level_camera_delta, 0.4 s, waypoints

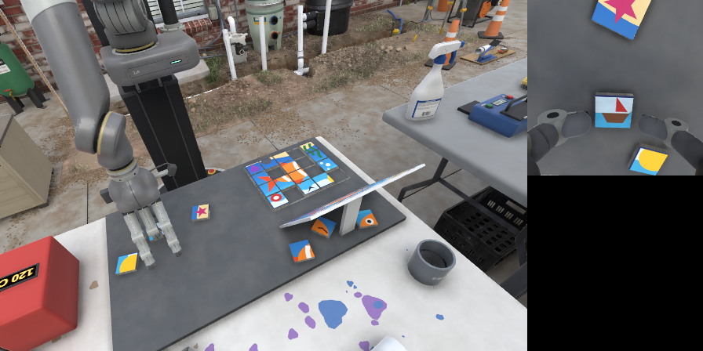R -326 541 415, 2 100 -3, 48 -4 -88, 49, tips 0 -37 159, 30 124 157, 0 35 162, -30 125 157. Base. Camera 590, -6 69 73, 100 8 0

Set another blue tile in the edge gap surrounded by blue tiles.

R497502497500500500501t500500500i500500500m500500500r500500500 B500500500
